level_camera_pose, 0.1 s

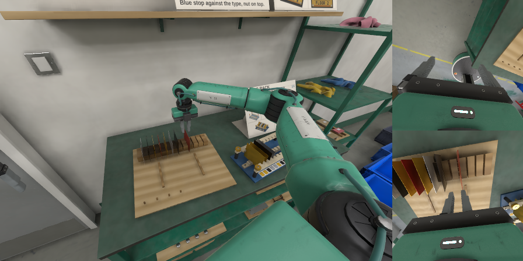R -50 458 588, 1 100 0, 93 -1 36, 18. L -507 358 185, 0 100 0, 85 0 53, 110. Base. Head -32 38. Camera 621, 0 62 78, 100 0 0
R487615397501600500593499536018 L373590296500600500585500553110 B500500500 E500500

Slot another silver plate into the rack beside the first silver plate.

R474616399500600500594500534018 L373589296500600500585500553110
